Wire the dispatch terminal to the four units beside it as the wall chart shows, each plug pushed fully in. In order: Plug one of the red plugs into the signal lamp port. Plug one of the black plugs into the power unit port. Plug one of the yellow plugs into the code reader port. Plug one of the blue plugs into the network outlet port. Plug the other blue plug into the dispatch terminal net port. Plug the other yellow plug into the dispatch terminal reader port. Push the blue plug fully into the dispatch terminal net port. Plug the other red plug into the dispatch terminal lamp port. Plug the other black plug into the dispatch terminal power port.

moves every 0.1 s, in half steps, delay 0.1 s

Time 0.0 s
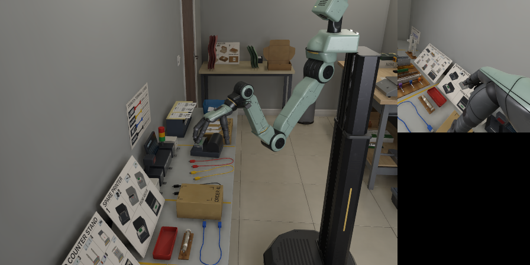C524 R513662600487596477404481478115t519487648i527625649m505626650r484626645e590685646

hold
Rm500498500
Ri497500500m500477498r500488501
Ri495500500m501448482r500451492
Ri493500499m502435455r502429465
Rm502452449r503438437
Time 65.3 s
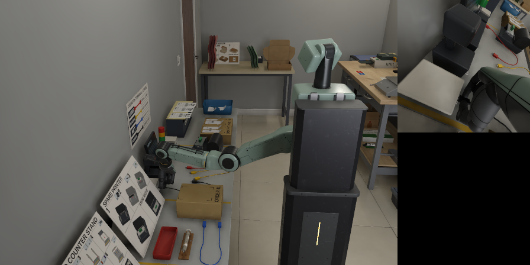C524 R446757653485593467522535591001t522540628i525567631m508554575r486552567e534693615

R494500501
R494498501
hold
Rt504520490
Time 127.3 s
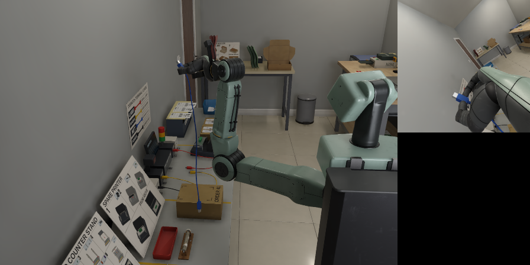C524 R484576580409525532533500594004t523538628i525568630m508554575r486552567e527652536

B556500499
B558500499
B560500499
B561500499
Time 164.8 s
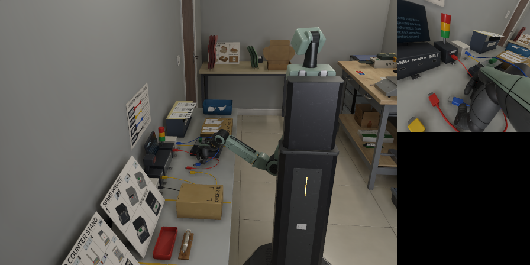C524 R495761730466593489471501596014t522533629i523580630m508552589r486548580e603739679

R494524497
R496514497
R500506500
hold
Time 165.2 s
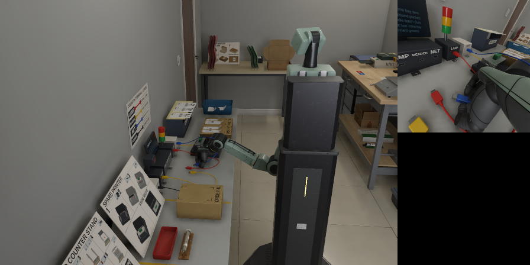C524 R494765729465593490471500596014t522533629i523580630m508552589r486548580e604740678

hold
Rt501500500
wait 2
Rt500503500i500497500
Rt499505500i500495500
hold
Rt500503500i501495500
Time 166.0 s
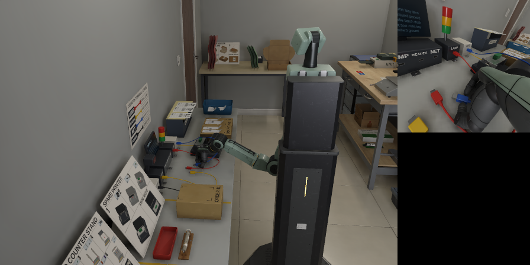C524 R494765729465593490471500596009t522536629i523577630m508552589r486548580e604740678

Ri500495500
hold
Rt500502500i500495500
Rt500503500i501495500
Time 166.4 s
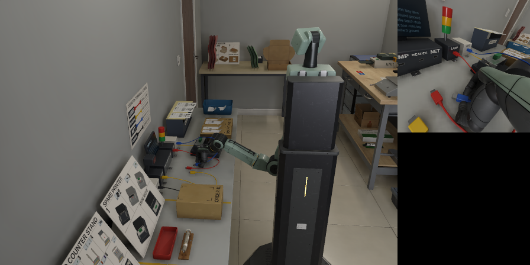C524 R494765729465593490471500596005t522538629i524572631m508552589r486548580e604740678

Rt500499500i500499500
Rt501506497i502493496m500500498r500500498
Rt502514492i503486491m500500496r500500496
Rt503521489i504482488
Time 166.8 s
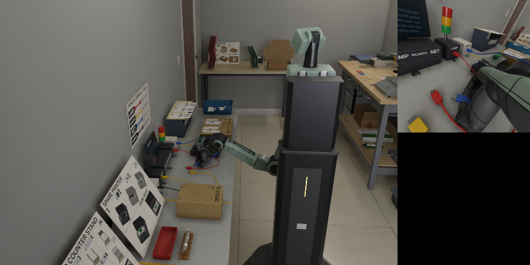C524 R494765729465593490471500596003t522539628i525569630m508552588r486548579e604740678

Rt502519490m500500496r500500496
Rt502521490i503480488m500500496r500500497
Ri504480488m500500496r500500497
Rm500500496r500501497
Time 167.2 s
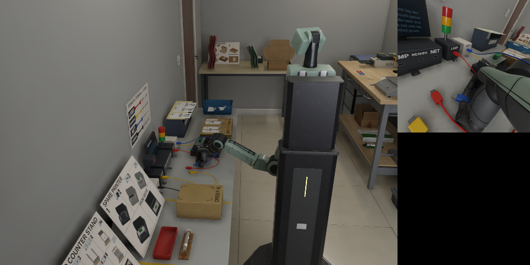C524 R494765729465593490471500596002t523539628i524569630m508553584r487549574e604740678

Rm500500496r500501497
R500488500
R498468501m500500497r500501497
R494448501500504500500
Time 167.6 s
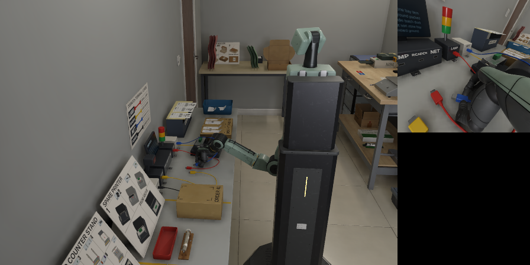C524 R494763729465593490471500596002t523540628i525570631m508553578r486550571e603739679

R490430503500510500500m500501498r500501498
R485416506499514498500r500501498
R479404511499518498500
R469410515500528500500
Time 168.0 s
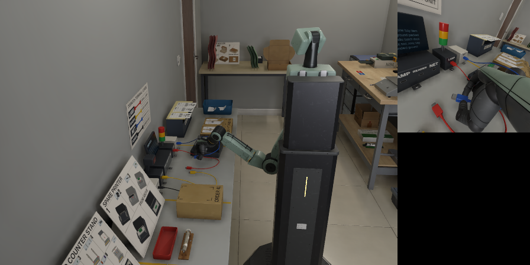C524 R491747730464593492479500598002t523540628i525570631m508554576r486551568e592735682

R458434519500538500500
R452476521499542498500
R454520520499540498500
R464542517502532499500
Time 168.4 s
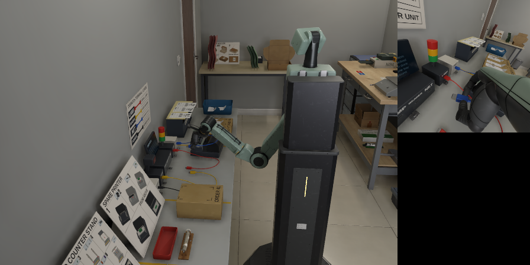C524 R482737735463593502507501600002t523540628i525570631m508554576r486551567e576727683

R474542512503524501500
R486528508501514502500
hold
hold
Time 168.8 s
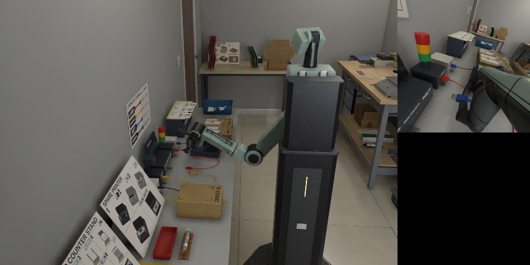C524 R477744738464593508522500598002t523540628i525570631m508554576r486551567e573724683

R502502499
hold
hold
hold
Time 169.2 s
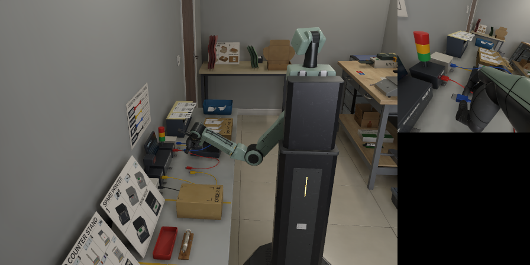C524 R477745738464593508522500598002t523540628i525570631m508554576r486551567e573725683

hold
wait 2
R483512502502502499500
R465526503502506499500
R455536504504508498500
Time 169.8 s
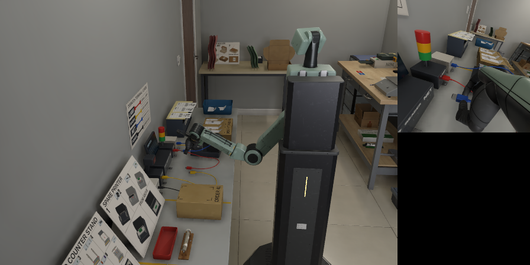C524 R474748738465593509524499597002t523540628i525570631m508554576r486551567e570723683

R450538504504506498500
R452534504504506498500
R458526502
R467518502501502502500
